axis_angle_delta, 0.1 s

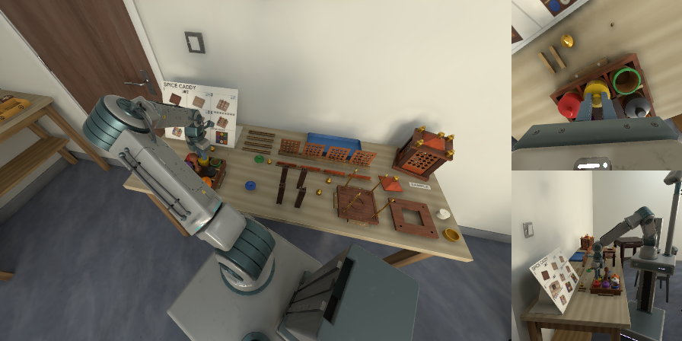R 527 -257 77, 1 0 -100, -100 1 -1, 16. Base. Head -55 52. Camera -36 91 744, 36 -50 -79, -82 -58 0

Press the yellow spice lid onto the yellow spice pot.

position: 0.0 0.0 -0.9; rotation: 0.73 0.65 0.21 0.2; gripper: 0.0
base: 0.0 0.0 0.0
